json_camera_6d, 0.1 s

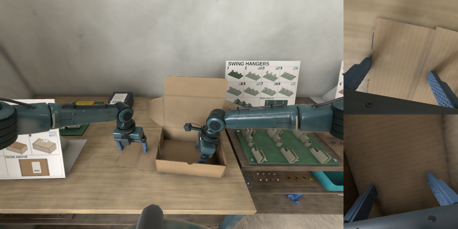R 115 175 609, -18 75 64, 11 -63 77, 90. L -172 154 640, 2 78 63, 99 5 -10, 101. Base. Camera 536, 0 -78 -63
{"right": {"position": [0.115, 0.175, 0.609], "rotation": [-0.978, -0.207, -0.029, 0.110, -0.626, 0.772], "gripper": 0.090}, "left": {"position": [-0.172, 0.154, 0.640], "rotation": [0.111, -0.629, 0.769, 0.994, 0.051, -0.102], "gripper": 0.101}, "base": [0.000, 0.000, 0.000]}

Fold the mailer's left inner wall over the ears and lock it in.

{"right": {"position": [0.115, 0.182, 0.614], "rotation": [-0.977, -0.211, -0.027, 0.112, -0.620, 0.777], "gripper": 0.090}, "left": {"position": [-0.169, 0.161, 0.645], "rotation": [0.111, -0.622, 0.775, 0.993, 0.050, -0.102], "gripper": 0.091}, "base": [0.000, 0.000, 0.000]}
